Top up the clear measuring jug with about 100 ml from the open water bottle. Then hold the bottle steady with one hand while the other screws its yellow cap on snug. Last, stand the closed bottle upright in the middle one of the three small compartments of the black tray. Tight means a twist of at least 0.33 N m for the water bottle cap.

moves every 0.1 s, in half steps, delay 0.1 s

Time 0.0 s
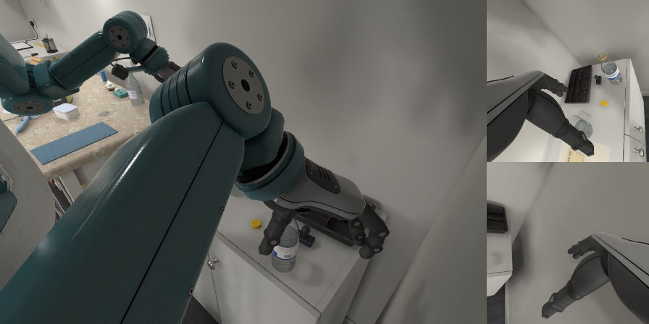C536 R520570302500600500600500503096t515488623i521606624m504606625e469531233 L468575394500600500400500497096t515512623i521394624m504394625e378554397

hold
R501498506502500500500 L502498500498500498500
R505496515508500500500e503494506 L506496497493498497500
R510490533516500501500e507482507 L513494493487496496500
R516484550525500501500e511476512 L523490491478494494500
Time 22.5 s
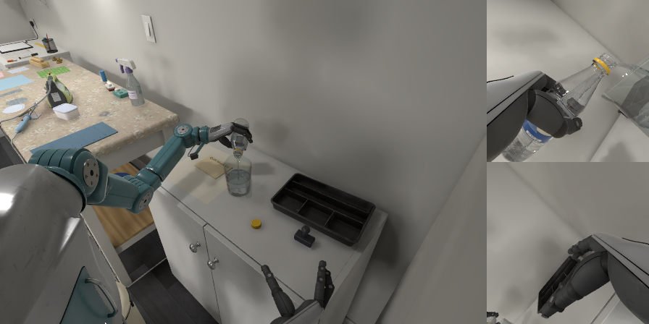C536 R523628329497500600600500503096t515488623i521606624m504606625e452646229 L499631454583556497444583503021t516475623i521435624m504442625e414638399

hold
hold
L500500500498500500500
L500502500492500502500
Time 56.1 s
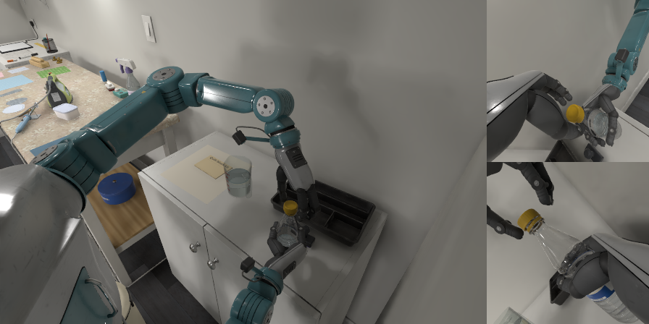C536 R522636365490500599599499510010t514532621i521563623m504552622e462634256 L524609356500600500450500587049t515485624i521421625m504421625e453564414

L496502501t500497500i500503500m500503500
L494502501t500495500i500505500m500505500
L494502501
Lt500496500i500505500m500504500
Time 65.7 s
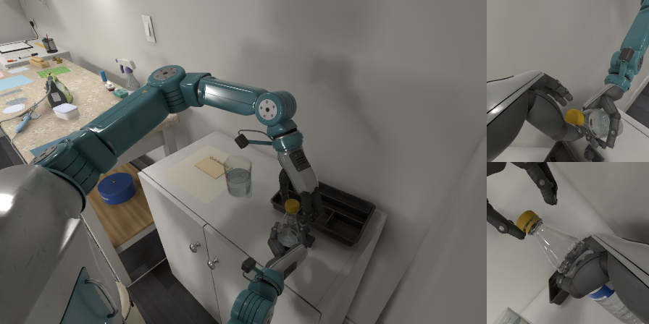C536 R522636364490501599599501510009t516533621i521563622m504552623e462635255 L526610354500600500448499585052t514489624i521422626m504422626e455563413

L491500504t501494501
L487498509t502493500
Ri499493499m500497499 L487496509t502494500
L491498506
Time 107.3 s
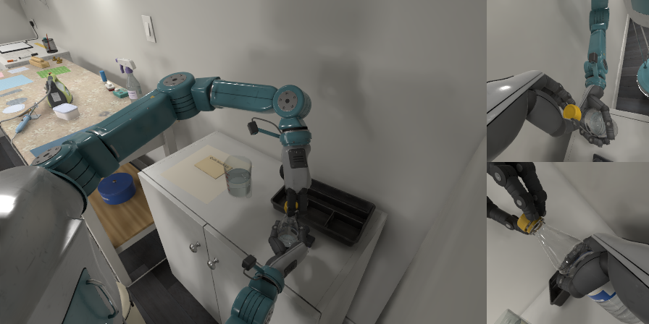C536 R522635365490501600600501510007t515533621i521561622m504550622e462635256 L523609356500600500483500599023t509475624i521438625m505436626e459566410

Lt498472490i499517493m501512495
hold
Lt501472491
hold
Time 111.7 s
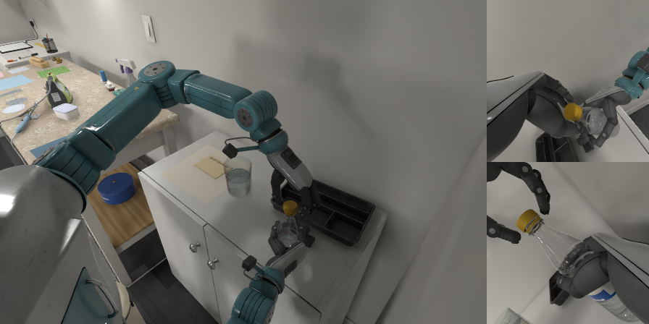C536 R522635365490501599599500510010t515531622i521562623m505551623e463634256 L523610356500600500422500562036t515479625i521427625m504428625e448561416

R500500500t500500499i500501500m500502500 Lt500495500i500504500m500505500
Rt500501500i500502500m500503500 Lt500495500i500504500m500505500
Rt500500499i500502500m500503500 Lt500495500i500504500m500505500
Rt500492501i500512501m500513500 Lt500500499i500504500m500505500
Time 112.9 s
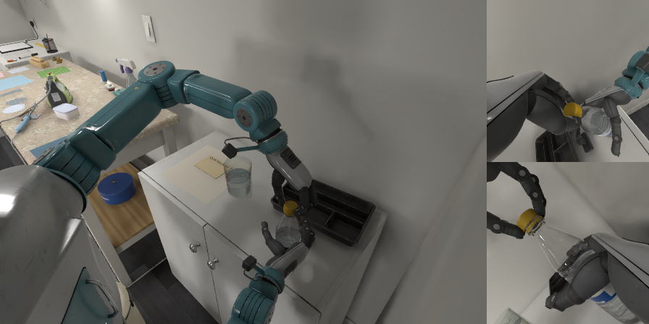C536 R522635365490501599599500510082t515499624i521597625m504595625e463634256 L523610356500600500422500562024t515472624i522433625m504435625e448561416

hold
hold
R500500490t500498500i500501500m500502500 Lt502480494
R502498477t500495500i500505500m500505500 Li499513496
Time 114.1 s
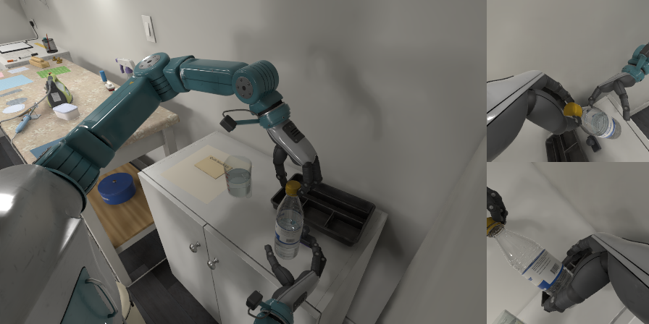C536 R524634346490501599599501510090t515494624i521600625m504599625e463639237 L524592358500600500422500562023t516472624i521433625m503435625e448555414

L539474554
L542488561
L545494563
L547496562
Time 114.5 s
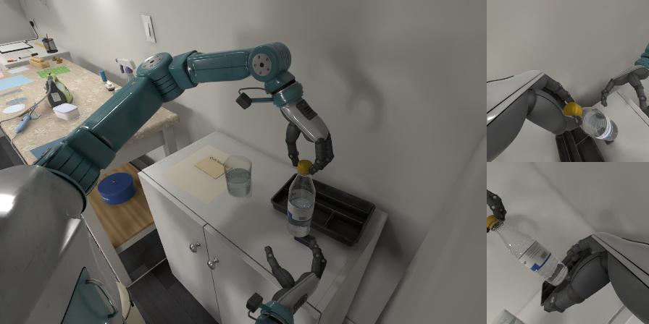C536 R524634346490501599599500510090t515494624i521600625m504599625e463639237 L533589370500600500422500562023t516471624i521433625m503435625e451556413

L544496559t501476491i500517494m501509496
L541496555e523498483
L537500552e523494481
L534502548e525498481
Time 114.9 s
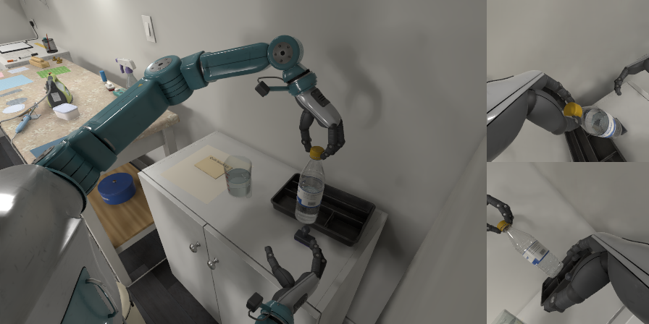C536 R524634346490501599599500510090t515494624i521600625m504599625e463638237 L542588382500600499422500562023t515472624i522433625m503435625e456556410

L530512541
L525516532
L519522525
L514524522
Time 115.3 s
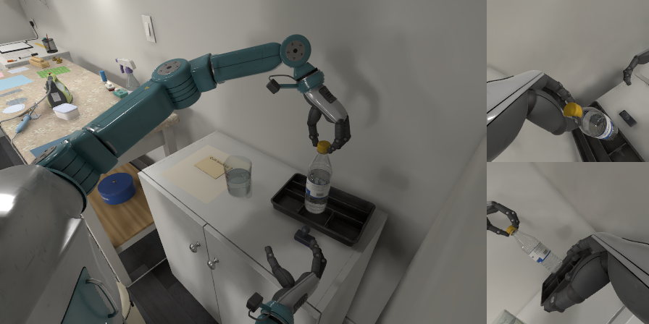C536 R524634346490501599599500510090t515494624i521600625m504599625e463638237 L547592389500600500422500562023t515472624i522434625m504435625e461558407

L511526516
L511522512
L505518507
L503514504
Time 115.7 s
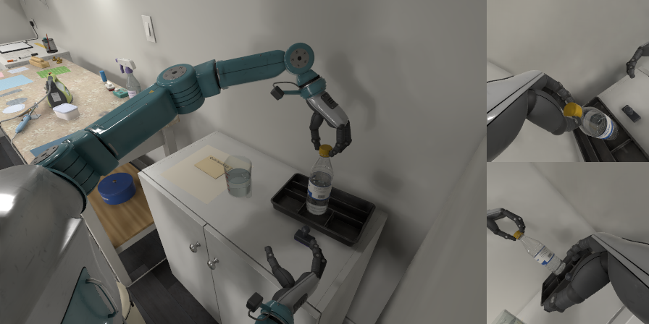C536 R524634346490501599599500510090t515494624i521600625m504599625e463638237 L549597392500600500422500562023t515472624i522434625m504435625e462561406

hold
hold
hold
hold
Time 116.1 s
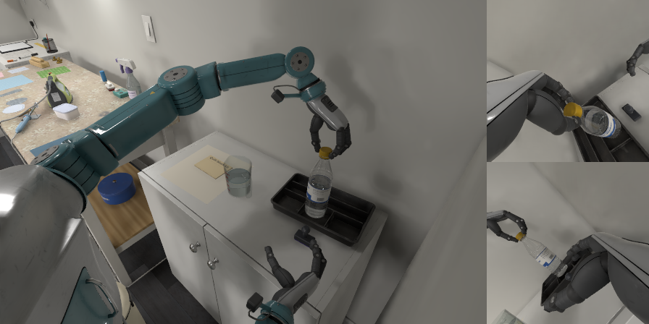C536 R524634346490501599599500510090t515494624i521600625m504599625e463638237 L549598392500600500422500562023t515472624i522434625m504435625e462561406

L500498502
L501500506
L503502507
L506502511
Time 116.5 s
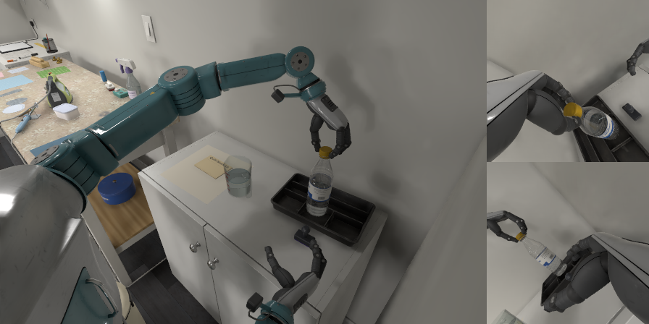C536 R524634346490501599599500510090t515494624i521600625m504599625e463638237 L550598393500600500422500562023t515472624i522434625m504435625e463562406

L506502509
L503500507
hold
hold
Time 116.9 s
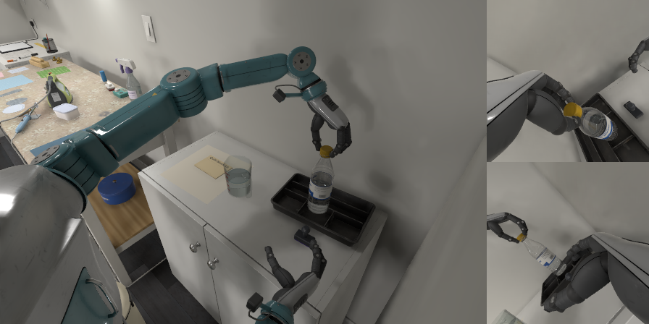C536 R524634346490501599599500510090t515494624i521600625m504599625e463638237 L551599395500600500422500562023t515472624i522434625m504435625e464562405

hold
L497500496
L495500495
L494500491
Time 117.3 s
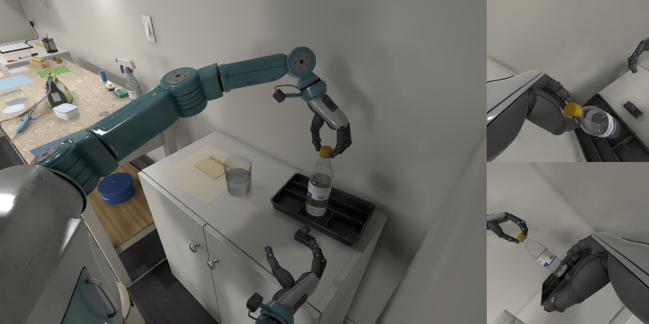C536 R524634346490501599599500510090t515494624i521600625m504599625e463638237 L550599394500600500422500562023t515472624i522434625m504435625e463562406

L492500489
L492502489
L493502493
hold
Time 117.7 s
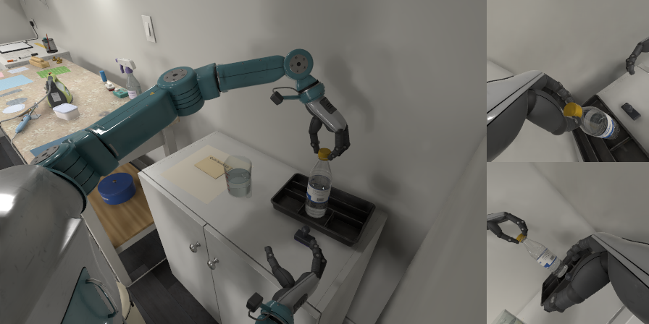C536 R524634346490501599599500510090t515494624i521600625m504599625e463638237 L549600392500600500422500562023t515472624i522434625m504435625e462562407

hold
hold
L502498502
L505500505
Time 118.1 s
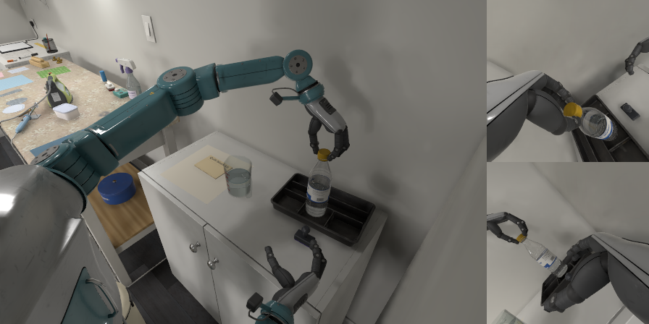C536 R524634346490501599599500510090t515494624i521600625m504599625e463638237 L549600392500600500422500562023t515472624i522434625m504435625e462562407

L508500509
L508502511
L508500511
L506500509
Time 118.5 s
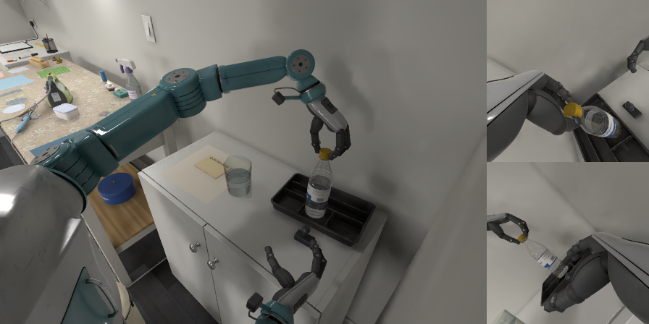C536 R524634346490501599599500510090t515494624i521600625m504599625e463638237 L551600394500600500422500562023t515472624i522434625m504435625e464563406

hold
hold
hold
L497498496
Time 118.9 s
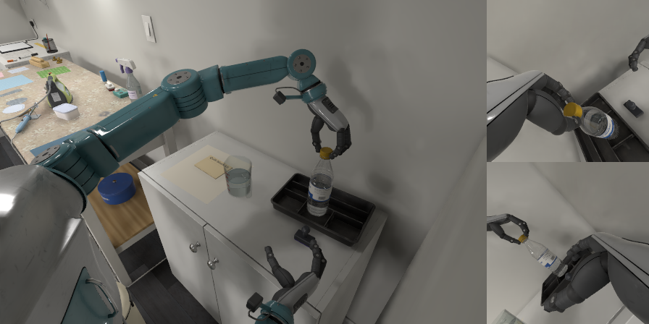C536 R524634346490501599599500510090t515494624i521600625m504599625e463638237 L551600395500600500422500562023t515472624i522434625m504435625e464563405

L495500493
L492500489
L489502486
L489500488
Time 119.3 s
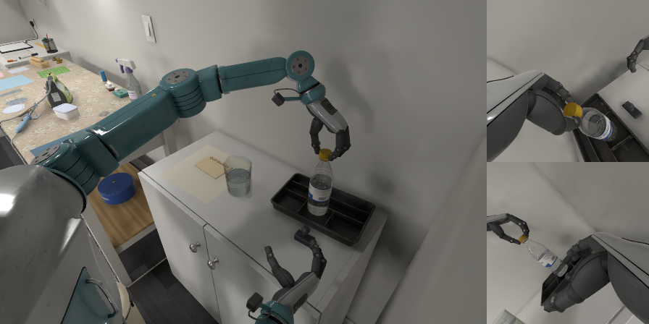C536 R524634346490501599599500510090t515494624i521600625m504599625e463638237 L549601393500600500422500562023t515472624i522434625m504435625e462563407

L492500491t503475492
L497504496
L498512498
L500516500
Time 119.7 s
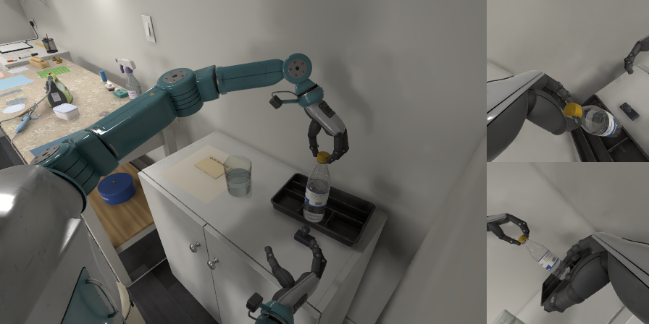C536 R524634346490501599599500510090t515494624i521600625m504599625e463638237 L549602392501600500422501562023t515472624i522434625m504435625e461563408

L498524500e499504504
L500534500e496504503
L498542500
L498546502
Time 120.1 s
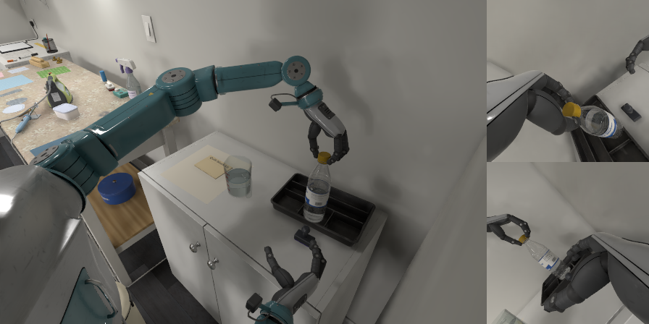C536 R524634346490501599599500510090t515494624i521600625m504599625e463638237 L549602391502600499422502562023t513472624i522434624m503435624e460563409

L497550505
hold
hold
Lt502478492i499511497m501509497
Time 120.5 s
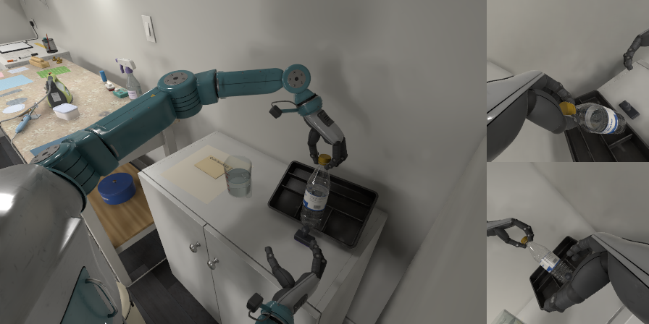C536 R524634346490501599599501510090t515494624i521600625m504599625e463638237 L549608392501600500422501562017t515468624i522438623m503436624e460565409

R500498500
hold
L500504500
L500502500
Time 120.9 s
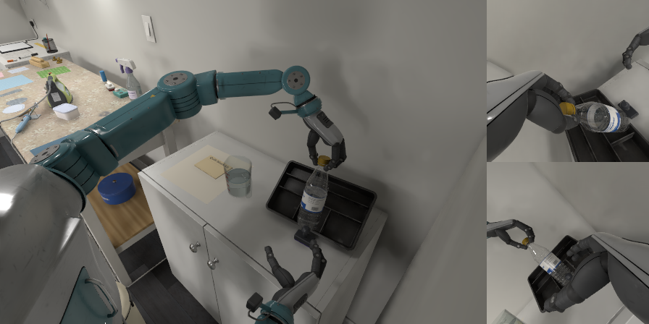C536 R524634346490501599599500510090t515494624i521600625m504599625e463638237 L548608392501600499422501562017t515468624i522437624m504436625e460565409

L500500500
L500498500
L500498498
L500498498
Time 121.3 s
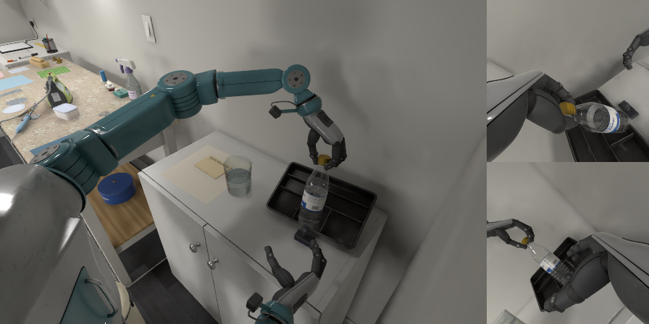C536 R524634346490501599599500510090t515494624i521600625m504599625e463638237 L549607392501600499422501562017t515468624i522438624m504436625e460565409

L498500498
L498500498
L498502498t501479492
L497504496
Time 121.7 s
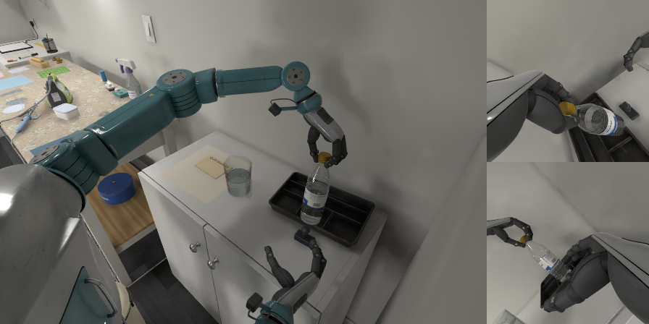C536 R524634346490501599599500510090t515494624i521600625m504599625e463638237 L548605391501600499422501562017t514468624i522438624m504436624e460564409

L495502495
L495502495
L495500495
L495498495
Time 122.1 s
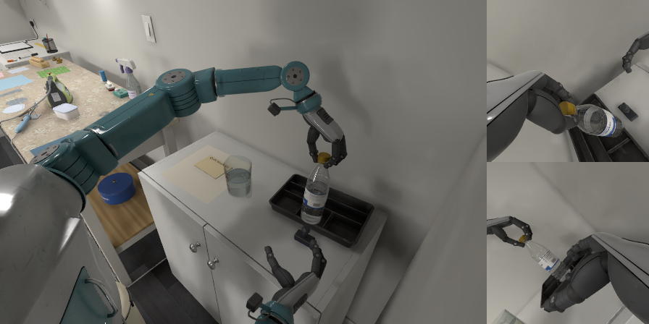C536 R524634346490501599599500510090t515494624i521600625m504599625e463638237 L548605390501600500422501562017t514468623i522438624m504436624e460564409

L495498495
L495498497
L497496496500500502500
hold
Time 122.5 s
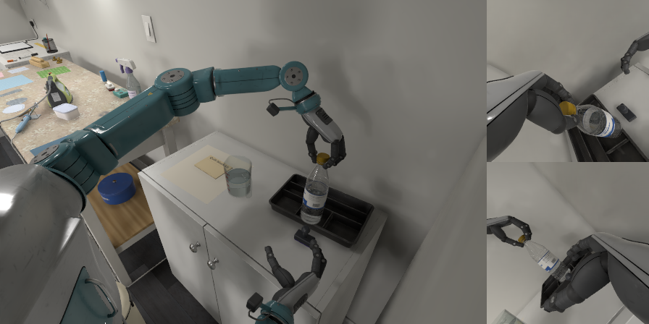C536 R524634346490501599599500510090t515494624i521600625m504599625e463638237 L547605390500600500422501562017t514468623i522438624m504436625e459564410

L500498498
hold
hold
L498498498
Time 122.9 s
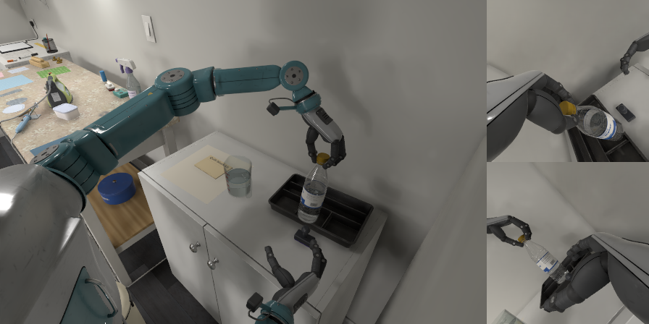C536 R524634346490501599599500510090t515494624i521600625m504599625e463638237 L547604389500600500422500562016t514468623i522438624m504436625e459564410

L497498496
L495498495
L495498493
L494498491
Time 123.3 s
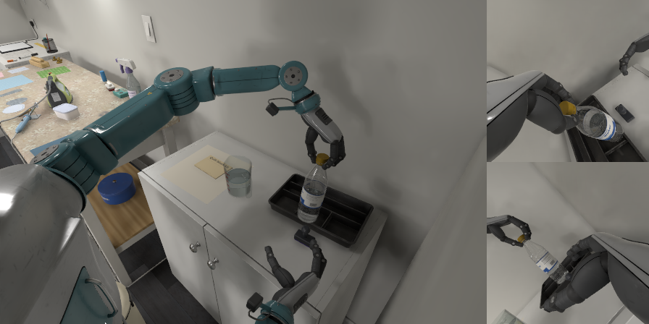C536 R524634346490501599599500510090t515494624i521600625m504599625e463638237 L546604388500600500422500562016t514468623i522438624m504435625e458563410

L494498491t500480493m501510496
L495498493
L495498495
L497496496
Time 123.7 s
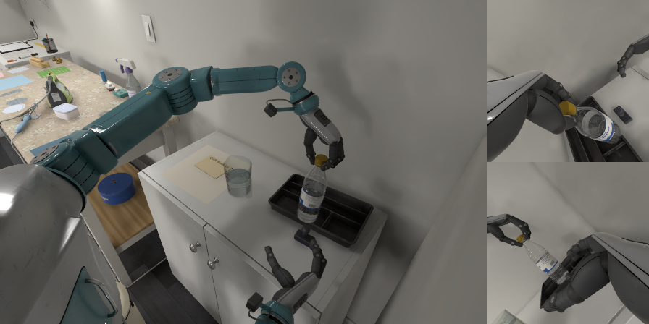C536 R524634346490501599599500510090t515494624i521600625m504599625e463638237 L545604387500600500422500562017t513468623i522438624m504435625e457563411

L498494498
L500490498
L500490500
L500492500
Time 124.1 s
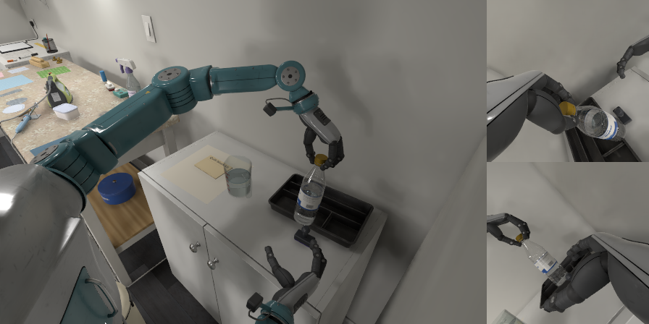C536 R524634346490501599599500510090t515494624i521600625m504599625e463638237 L545603387500600500422500562017t512468623i522438624m504435625e457563411

L500494502
hold
L500496502
L501496504t503479492i499510497m501511495
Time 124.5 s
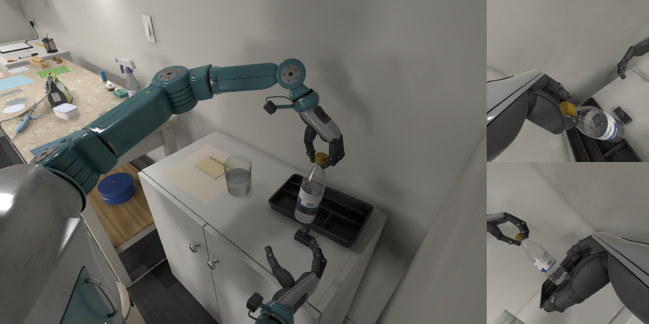C536 R524634346490501599599500510090t515494624i521600625m504599625e463638237 L545602387500600500422500562017t512468623i522438624m504435625e457563411

L503498506500500498500
L503498507
L504498509498500498500
L504498509498500498500
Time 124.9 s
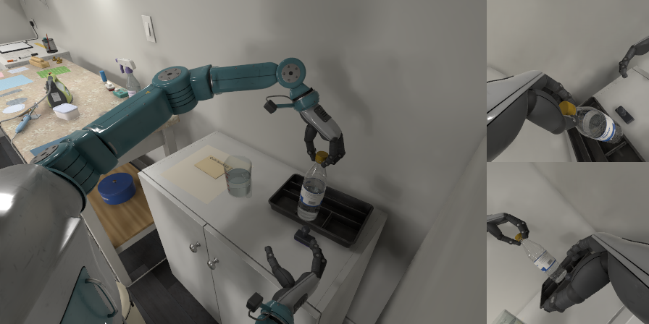C536 R524634346490501599599500510090t515494624i521600625m504599625e463638237 L546602389501600499422501562016t512468623i522438624m504435625e458563411

L504498509
L504498509500500498500
L504500509500500498500t504480493m500512495
L504500509
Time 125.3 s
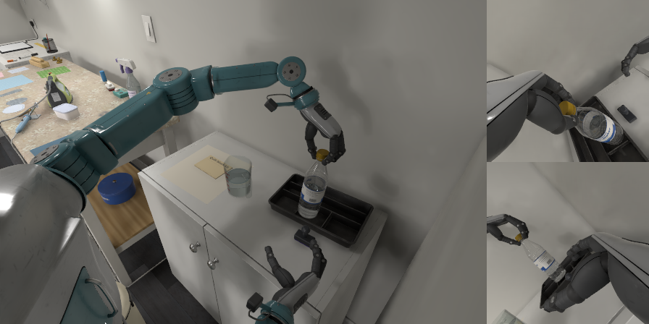C536 R524634346490501599599500510090t515494624i521600625m504599625e463638237 L547602391502600498422503562016t513468623i522438624m504435625e458564411

L503498507498500498500
hold
L501498504
hold
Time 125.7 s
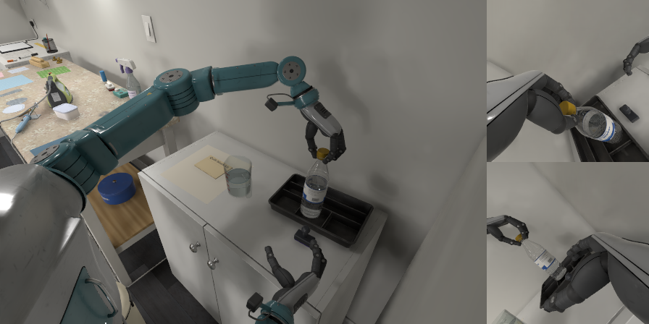C536 R524634346490501599599500510090t515494624i521600625m504599625e463638237 L547602392503600497422504562016t514468623i522438624m503435625e458564411

hold
hold
hold
hold
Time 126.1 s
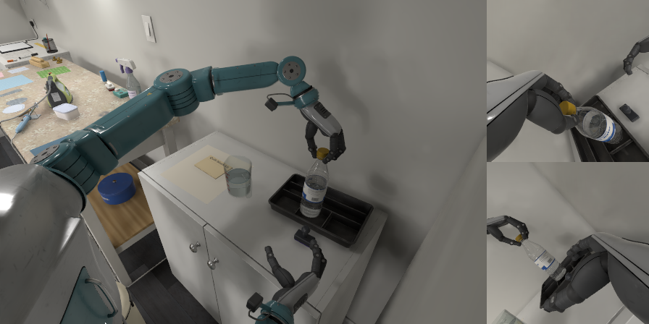C536 R524634346490501599599500510090t515494624i521600625m504599625e463638237 L547602392503600497422504562016t514468623i522438624m503435624e458564411

hold
hold
hold
hold
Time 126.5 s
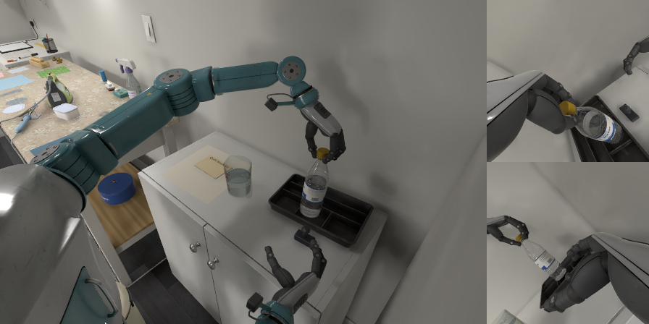C536 R524634346490501599599500510090t515494624i521600625m504599625e463638237 L547602392503600497422504562016t514468623i522438624m503436624e458564411

L500498500t501480493
L500498500502500498500
L502498500501500496500
L502500502501500496500
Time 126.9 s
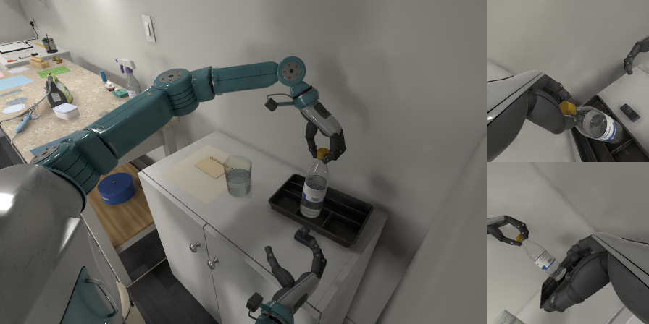C536 R524634346490501599599500510090t515494624i521600625m504599625e463638237 L547602392505600498422505562016t513468623i522438624m503435625e458564411

L502500502501500496500
hold
L500500500502500498500
L500500500502500498500
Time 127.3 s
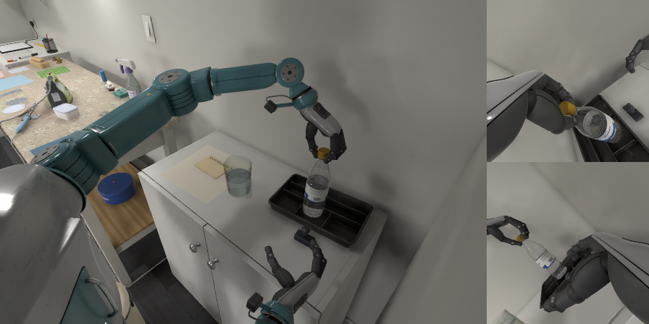C536 R524634346490501599599500510090t515494624i521600625m504599625e463638237 L548602392507600499422506562016t513468623i522438624m503435625e457565412

hold
hold
L500502500
L500506500
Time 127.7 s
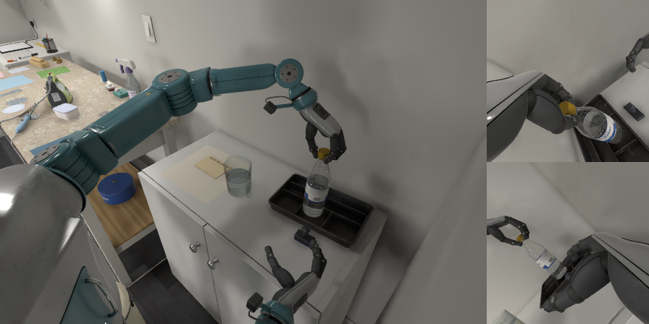C536 R524634346490501599599500510090t515494624i521600625m504599625e463638237 L548603392507600499422506562016t513468623i522438624m503435625e457565412

L500512500
L500516500
L498520500
L498520498
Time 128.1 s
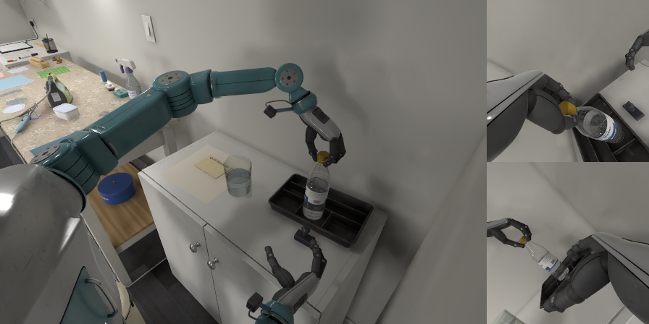C536 R524634346490501599599500510090t515494624i521600625m504599625e463638237 L548606392507600499422506562016t513468623i522438624m503435625e457566412

L500520498
L500518500e500502502
L500514500e496498501
L500510500
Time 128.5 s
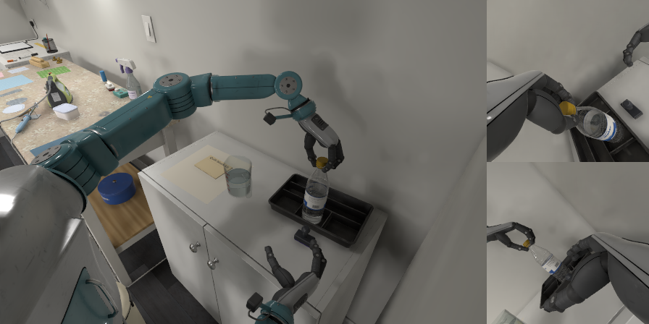C536 R524634346490501599599501510090t515494624i521600625m504599625e463639237 L548611392507600499422506562016t513468623i522438624m503435625e456567413

L500506498
hold
L500502500
hold
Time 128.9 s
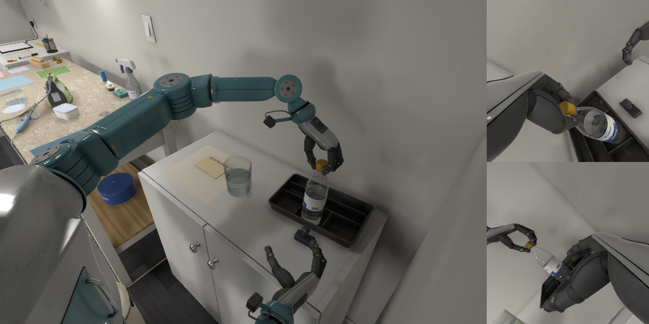C536 R524634346490501599599501510090t515494624i521600625m504599625e463638237 L548612392507600499422506562016t513468623i522438624m503435625e456568413

hold
L500502500t500490497i499505498m501506497
Lt500499500i500499500m500501500
Lt500501500m500499500
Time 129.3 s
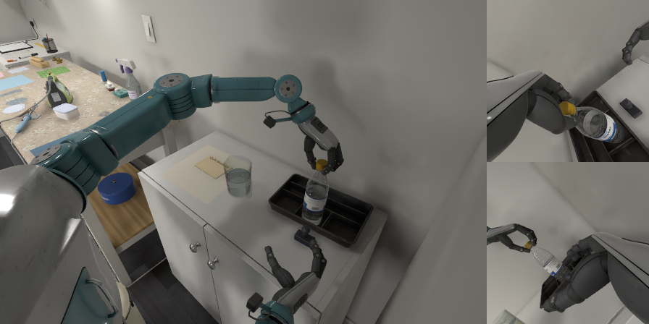C536 R524634346490501599599500510090t515494624i521600625m504599625e463638237 L548612392508600499422506562018t513469624i522438624m504435625e456568413

Lt500501500i500498500m500498500
Lt500502500i500498500m500498500
Lt500502500i500497500m500497500
Lt501511500i500490501m500492500
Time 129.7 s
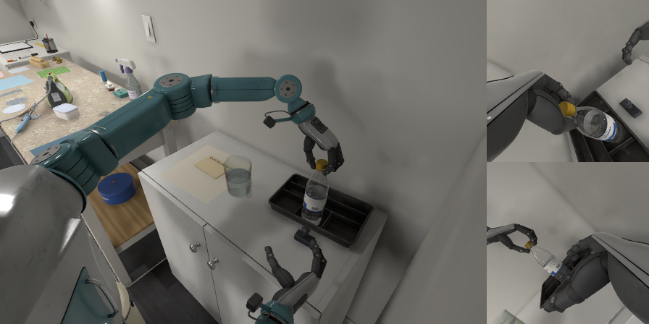C536 R524634346490501599599500510090t515494624i521600625m504599625e463638237 L548612392508600499422506562022t513471624i522435624m503432625e456568413

L500500500t501515500i500485501m500486500
Lt501518501i500482501m501483501
Lt501513500m501489500
Lt501508500i499493500
